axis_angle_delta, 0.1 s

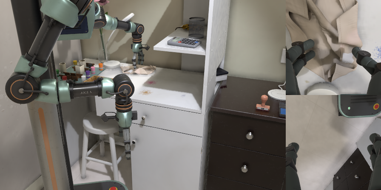R 204 -260 816, 0 0 -100, 0 100 0, 126, tips 0 -75 146, 12 74 147, -12 74 147. L 376 652 801, 0 0 -100, -53 -85 0, 69, tips 0 44 145, 12 -42 146, -12 -43 147. Base. Camera 135 -1198 1462, 13 89 -43, 99 -15 -2

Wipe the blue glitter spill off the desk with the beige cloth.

right rotation: 0.62 -0.79 0.03 0.1
left position: 0.0 0.0 -0.3; gripper: 6.9; thumb: 0.0 0.0 0.0; index: 0.0 0.0 0.0; middle: 0.0 0.0 0.0
base: 0.0 0.0 0.0
